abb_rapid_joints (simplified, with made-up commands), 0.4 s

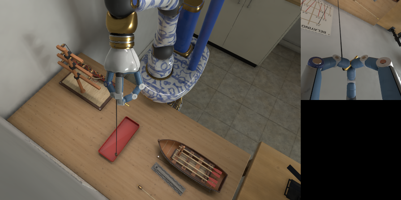R joints -45 8 -48 58 27 83 -83, 533 126 636, 51 34 -79, -6 93 36, 6, tips 0 -11 132, 8 5 132, -10 7 132. Torso joints 590. Base. Camera 730 310 1152, -42 -22 -88, -55 84 6
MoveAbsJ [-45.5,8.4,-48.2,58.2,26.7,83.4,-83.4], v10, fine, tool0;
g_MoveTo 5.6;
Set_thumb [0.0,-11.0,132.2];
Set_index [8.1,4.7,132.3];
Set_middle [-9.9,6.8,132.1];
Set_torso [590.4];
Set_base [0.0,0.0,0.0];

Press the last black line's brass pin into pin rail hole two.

MoveAbsJ [-44.2,6.9,-44.0,58.7,25.5,85.9,-109.9], v60, fine, tool0;
g_MoveTo 0.0;
Set_thumb [0.0,-7.0,129.2];
Set_index [5.7,3.7,131.1];
Set_middle [-3.4,1.4,126.6];
Set_base [0.1,-0.1,0.0];
